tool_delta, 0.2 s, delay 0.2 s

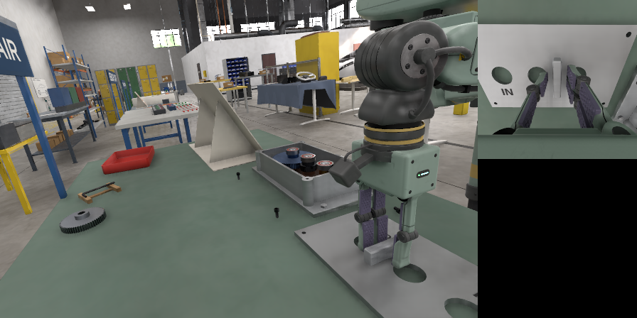R 177 252 316, 0 100 0, -33 0 94, 34. Base. Camera 1139, -4 30 95, 99 12 0

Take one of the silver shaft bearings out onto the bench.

R498510459500500500516 B500500500
